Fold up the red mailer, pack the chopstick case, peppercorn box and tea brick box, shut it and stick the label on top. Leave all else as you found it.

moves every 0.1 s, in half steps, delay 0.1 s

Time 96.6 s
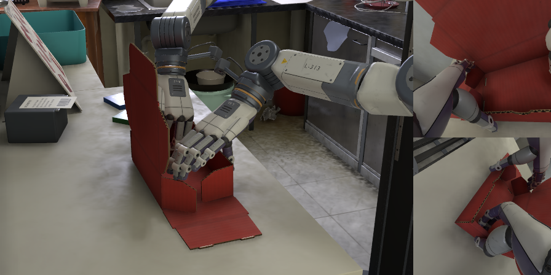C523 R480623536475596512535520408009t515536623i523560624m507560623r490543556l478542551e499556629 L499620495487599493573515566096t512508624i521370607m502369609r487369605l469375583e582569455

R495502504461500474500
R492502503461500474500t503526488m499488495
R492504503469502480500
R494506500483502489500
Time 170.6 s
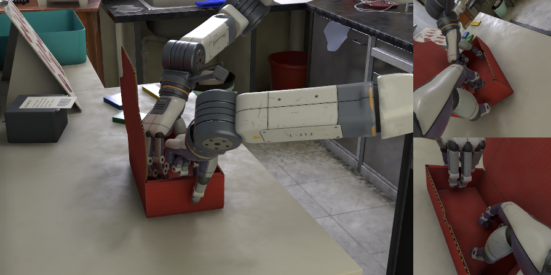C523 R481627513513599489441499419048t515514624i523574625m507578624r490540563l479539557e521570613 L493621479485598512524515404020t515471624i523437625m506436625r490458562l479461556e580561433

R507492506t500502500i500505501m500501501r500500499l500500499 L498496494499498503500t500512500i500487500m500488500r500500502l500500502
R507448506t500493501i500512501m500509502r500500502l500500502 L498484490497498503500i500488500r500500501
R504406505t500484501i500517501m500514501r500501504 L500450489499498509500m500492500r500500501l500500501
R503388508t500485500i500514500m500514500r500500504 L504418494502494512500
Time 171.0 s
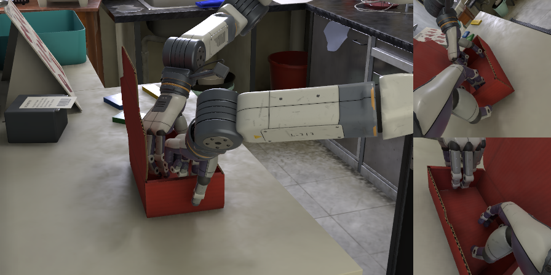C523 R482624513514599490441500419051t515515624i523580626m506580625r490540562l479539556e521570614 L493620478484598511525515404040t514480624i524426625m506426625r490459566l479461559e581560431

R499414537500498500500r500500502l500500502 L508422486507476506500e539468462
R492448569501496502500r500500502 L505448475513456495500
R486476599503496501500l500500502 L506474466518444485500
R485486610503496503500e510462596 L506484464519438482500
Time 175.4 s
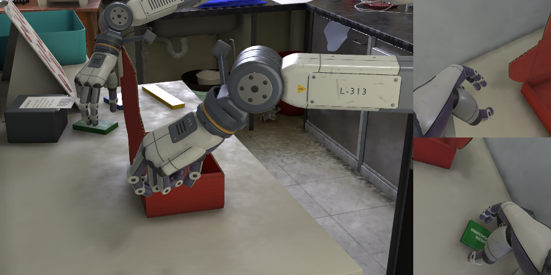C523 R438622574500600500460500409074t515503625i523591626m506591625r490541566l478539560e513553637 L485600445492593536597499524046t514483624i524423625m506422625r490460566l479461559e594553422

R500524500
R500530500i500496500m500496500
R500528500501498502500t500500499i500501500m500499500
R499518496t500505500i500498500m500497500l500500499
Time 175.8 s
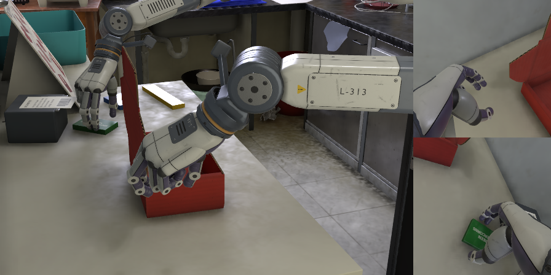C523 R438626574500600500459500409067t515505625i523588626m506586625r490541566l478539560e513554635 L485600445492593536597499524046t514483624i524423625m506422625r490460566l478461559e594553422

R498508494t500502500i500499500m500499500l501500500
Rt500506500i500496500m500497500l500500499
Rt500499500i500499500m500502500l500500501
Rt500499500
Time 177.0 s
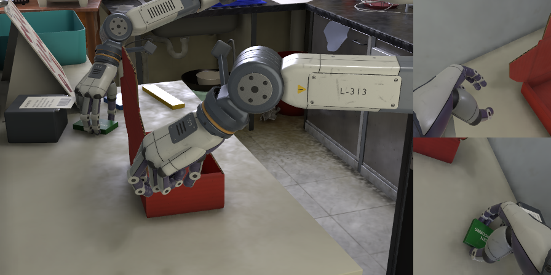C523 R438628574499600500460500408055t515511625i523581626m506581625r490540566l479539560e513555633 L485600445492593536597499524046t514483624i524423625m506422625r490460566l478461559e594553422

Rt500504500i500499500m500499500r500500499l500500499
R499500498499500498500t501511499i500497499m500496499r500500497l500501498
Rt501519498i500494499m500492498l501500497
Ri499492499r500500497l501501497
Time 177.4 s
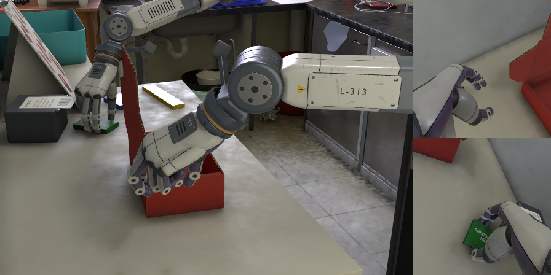C523 R438628573499600500460500408053t515512625i524580626m506580626r490541565l479539559e513555633 L485600445492593536597499524046t514483624i524423625m506422625r490460566l478461559e594553422

R499476503t501518497i499490499m500490498r500500497
R502430506l501500498
R510398503500504500500r500500497l500500498
R522398496500508500500l500500498
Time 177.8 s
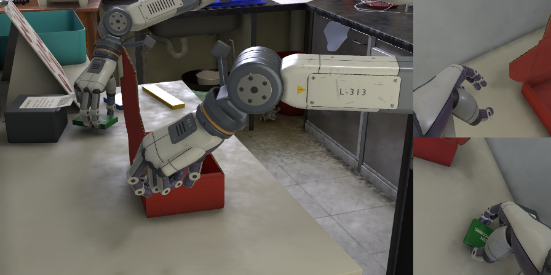C523 R438622574500600500460500408051t515513624i523579625m507579625r490541562l479540556e513553636 L484600445492593536597499524046t514483624i524423625m506422625r490460566l479461559e594553422

R544424481500516500500r499500497l500500498
R572454463499528498500
R596478447499536498500r500501497l500501498
R602486443499540498500
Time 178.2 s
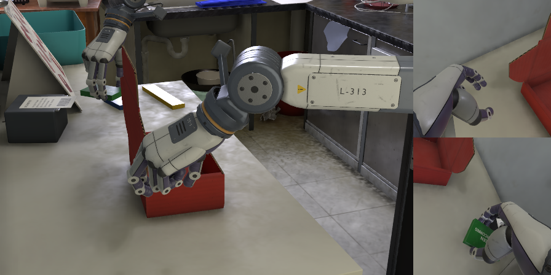C523 R444607572499600500453500412051t515513624i523579625m507579625r490540559l479540554e517548647 L485600445492593536597499524046t514483624i524423625m506422625r490460566l478461559e594553422

R603488438499542498500
R598490436500542500500r499501499l500501499
R586492427500538500500
R569494417500534500500
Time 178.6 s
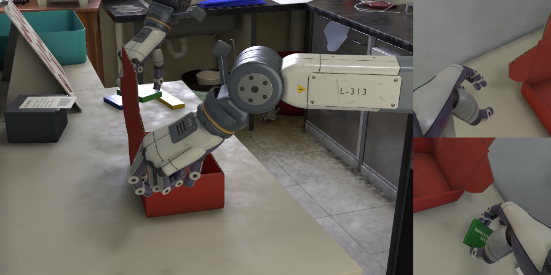C523 R467604559500600500428500430051t515513624i524579625m507579625r490541557l479541552e523553649 L485600445492593536597499524046t514483624i524423625m506422625r490460566l478461559e594553422

R552498404500528500500r500502499e494558415
R537502392500524500500e485554397
R528504385500522500500e485548384
R523506383500520500500
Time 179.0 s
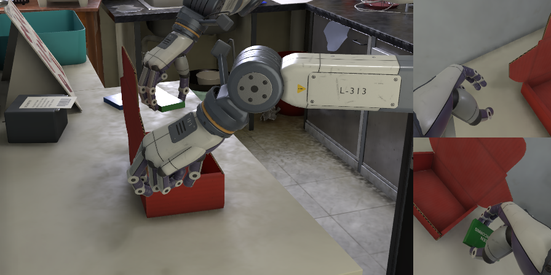C523 R479603541500600500415500447051t515513624i524579625m507579625r490543556l478541551e523564634 L485600445492593536597499524046t514483624i524423625m506422625r490460566l479461559e594553422

R522506381500518500500
R522506381500518500500
R520504382500520500500
R520506382500520500500e503504371
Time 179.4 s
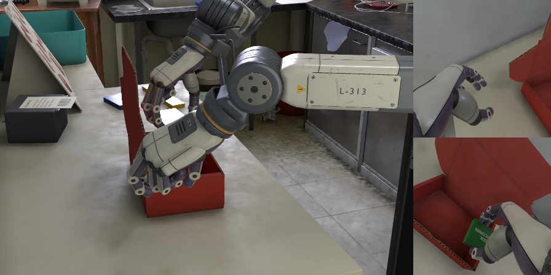C523 R483605517500600500409500459051t515513624i524579625m507579625r490543556l478541551e522572608 L485600445492593536597499524046t514483624i524423625m506422625r490460566l479461559e594552422

R520506382501518502500e506496372
R522506381501518502500e503480375
R518502406500516500500e494472404
R510500452e493478452
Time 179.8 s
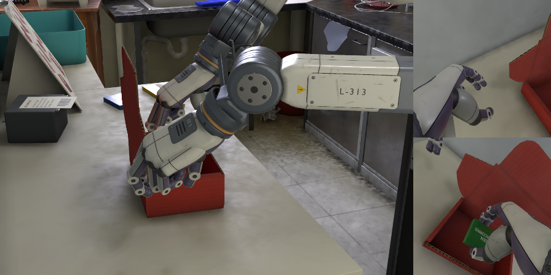C523 R488606493500600500404500471051t515513624i524579625m507579625r490543556l478541551e524571582 L485600445492593536597499524046t514483624i524423625m506422625r490460566l479461559e594553422

hold
hold
L501500502
R499504498
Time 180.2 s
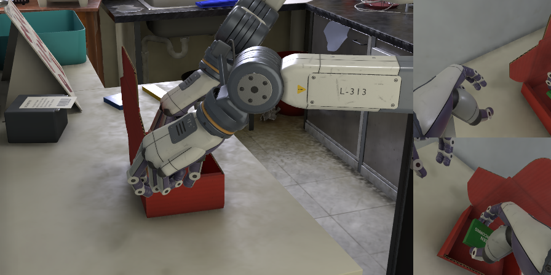C523 R489606487500600500403500475051t515513624i524579625m507579625r490543556l478541551e523568576 L485600445492593536597499524046t514483624i524423625m506422625r490460566l478461559e594553422

R497530497e489494506
R494560500e480486510
R492574503498502501500e476482509
R494570502e479482501
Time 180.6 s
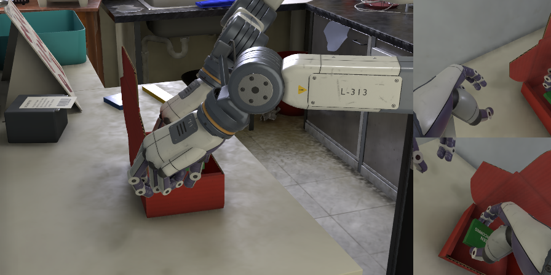C523 R489612487500600500403500475051t515513624i524579625m507579625r490543556l478541551e521567577 L485600445492593536597499524046t514483624i524423625m506422625r490460566l478461559e595553422

R498558501e482482496
R500546500e485484495
R499532498e489488493
R500524500e493492494
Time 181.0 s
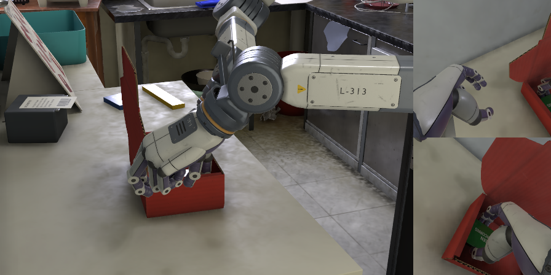C523 R488624487500600499403500476051t515513624i524579625m507579625r490543556l478541551e517564576 L485600445492593536597499524046t514483624i524423625m506422625r490460566l478461559e595552422

R500512500
R500504500
hold
hold
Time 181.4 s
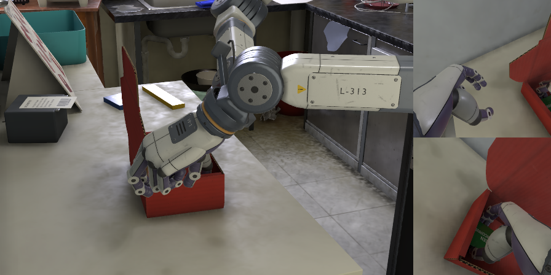C523 R488627487500600499403500476051t515513624i524579625m507579625r490543556l478541551e517563576 L485600445492593536597499524046t514483624i524423625m506422625r490460566l478461559e595552422

Rt500509499i500495499m500495499
Rt500501500i500500501m500499500
R500498500t500498500i500502500m500502500
Rt500496500i500505500m500505500
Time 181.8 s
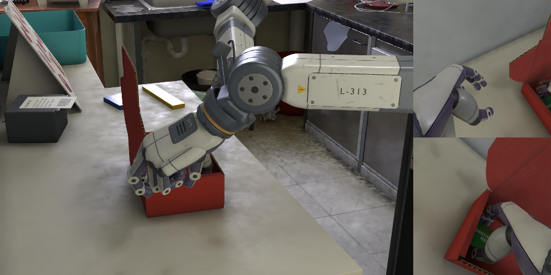C523 R488627487500600499403500476052t515512624i524579625m507579625r490543556l478541551e517563576 L485600445492593536597499524046t514483624i524423625m506422625r490460566l479461559e595552422

Rt500491500i500511500m500511500r500499502l500499502
Rt500487500i500513500m500514500r500498505l500499504
Rt500491500m500510500r500499504l500499503
Rt500496500r500498506l501499505
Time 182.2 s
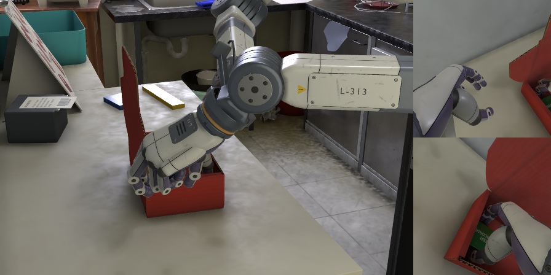C523 R488627487500600499403500476066t515506624i524587626m507587626r490543557l478541552e517563576 L485600445492593536597499524046t514483624i524423625m506422625r490460566l479461559e595552422

Rr500499505l501499504
Rl501499504
Rr500500502
Rr500500502
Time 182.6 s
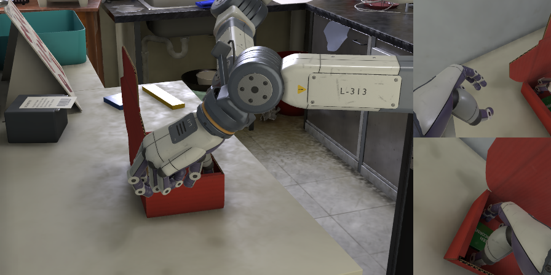C523 R488627487500600499403500476080t515499624i524594626m507594625r490541564l479539558e516563576 L485600445492593536597499524046t514483624i524423625m506422625r490460566l478461559e595552422

R500498500
hold
R500474500
R500432500
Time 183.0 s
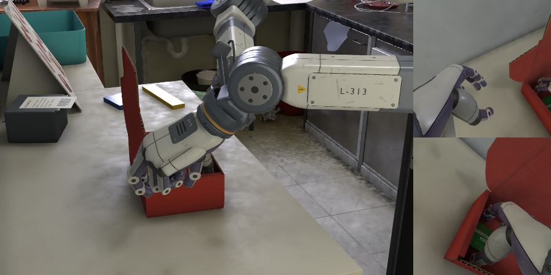C523 R488627487500600499403500476080t515499624i524594626m507594625r490541566l479539559e516563576 L485600445492593536597499524046t514483624i524423625m506422625r490460566l478461559e595552422

R502402506
R507398514e466472519
R506420538502498499500
R494454570502496499500
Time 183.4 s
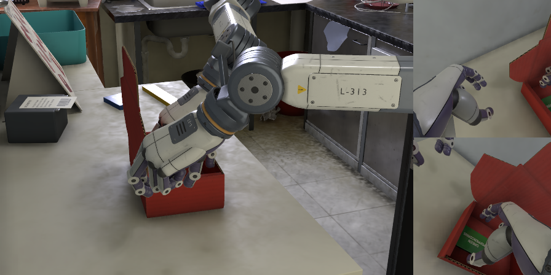C523 R489611488500600499403499476080t515499624i524594626m507594625r490541566l479539559e512559579 L485600445492593536597499524046t514483624i524423625m506422625r490460566l479461559e595553422

R486482599502494499500
R482494611500494500500e483494615
R480498614500494500500e488488617
R479498615502494499500e495484619
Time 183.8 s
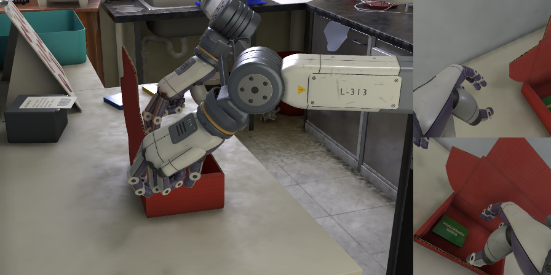C523 R487604502499600500404499473080t515499624i524594626m507594625r490541566l479539559e507558596 L485600445492593536597499524046t514483624i524423625m506422625r490460566l478461559e595553422

R480498614502494499500e503480618
R480496612499494498500e509474616
R480496612499494498500e517468615
R480498612500494500500e523464613
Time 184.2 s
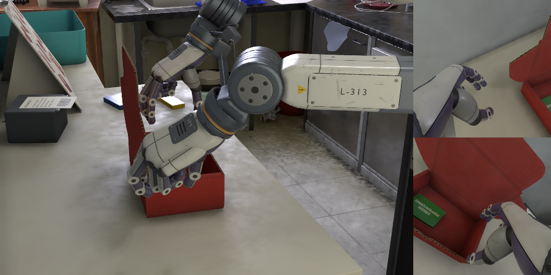C523 R482604528499600500405499468080t515499624i524594626m507594625r490541566l479539559e507554620 L485600445492593536597499524046t514483624i524423625m506422625r490460566l478461559e595553422

R478498613500494500500
R473498610502492499500
R465498607502490499500
R458500605500490500500
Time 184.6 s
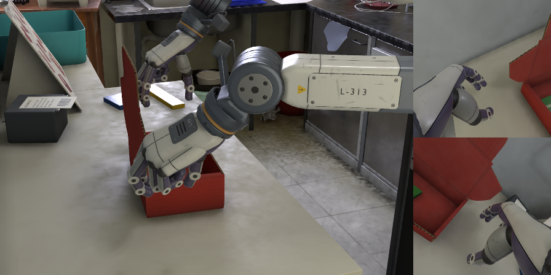C523 R477603550500600500407499464080t515499624i524594626m507594625r490541566l479539559e512546642 L485600445492593536597499524046t514483624i524423625m506422625r490460566l479461559e595553422

R454500605500488500500e535440577
R451500604500488500500
R448500602500488500500
R446502601500488500500
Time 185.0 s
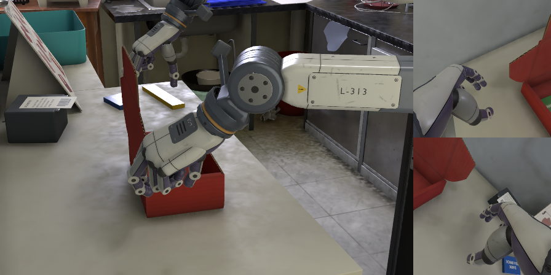C523 R469603569500600500410500457080t515499624i524594626m507594625r490541566l479539559e519534658 L485600445492593536597499524046t514483624i524423625m506422625r490460566l479461559e595552422

R445500599500486500500
R446500601500486500500
R446500601500486500500
R447502603500486500500
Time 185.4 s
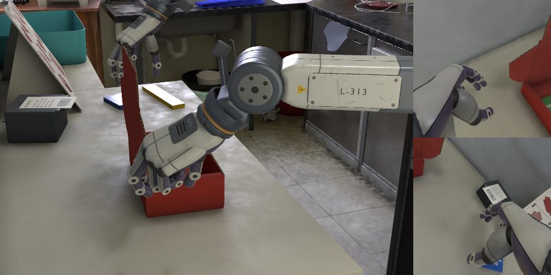C523 R458603589500600500414500449080t515499624i524594626m507594625r490541566l479539559e524526666 L485600445492593536597499524046t514483624i524423625m506422625r490460566l478461559e595553422

R448504596500488500500
R455514587500488500500
R466530568500490500500
R476552545e489518487
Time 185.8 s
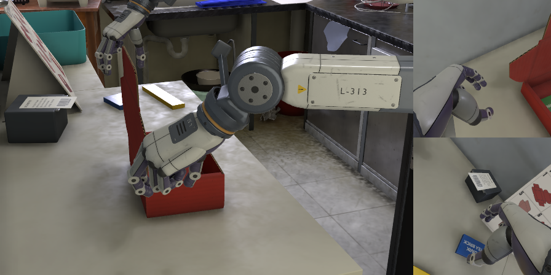C523 R447604609500600500419500442080t515499624i524594626m507594625r490541566l479539559e526522669 L485600445492593536597499524046t514483624i524423625m506422625r490460566l478461559e595553422

R487572522500496500500e482528479
R495586508
R499574503
R502540499
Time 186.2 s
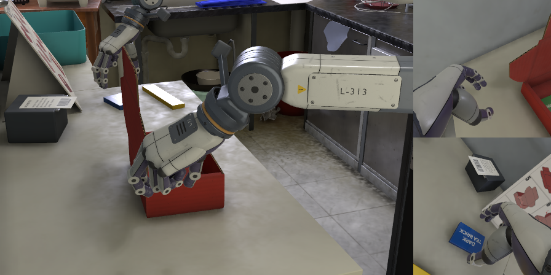C523 R443617617500600500421500438080t515499624i524594626m507594625r490541566l479539559e523527665 L485600445492593536597499524046t514483624i524423625m506422625r490460566l478461559e595553422

R500510500
hold
hold
R500510500t500505500i500496500m500495500
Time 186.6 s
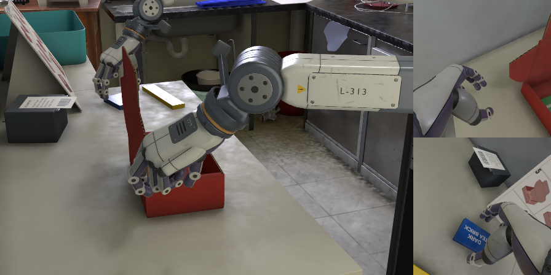C523 R443622617500600500421500438080t515499624i524594626m507594625r490541566l479539559e523530663 L485600445492593536597499524046t514483624i524423625m506422625r490460566l479461559e594553422

R500522500
R502530499500502500500t500505500i500496500m500495500
R502528499t500505500i500496500m500495500
R502518499i500496500
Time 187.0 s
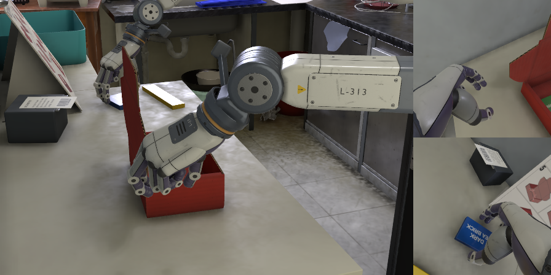C523 R443626617500600500421500439071t515504624i524590626m507589625r490541566l479539559e522532662 L485600445492593536597499524046t514483624i524423625m506422625r490460566l479461559e594553422

Rt500507500m500496499r500500499
Rt500501500i500498500m500499500r500499500
Rt500507500i500497500m500496500r500500499
Rt500498500i500499500m500501501r500500501
